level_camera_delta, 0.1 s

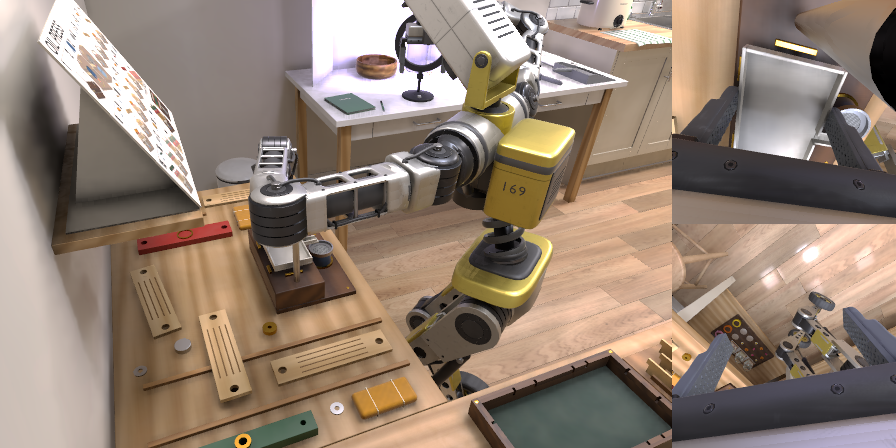R 258 408 1414, 0 100 0, 100 0 4, 110. L -118 643 907, -1 100 1, 93 0 38, 85. Base. Camera 1539, 1 56 83, 100 -2 0

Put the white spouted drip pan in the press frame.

R500500500 L500504500500500500493 B500500500
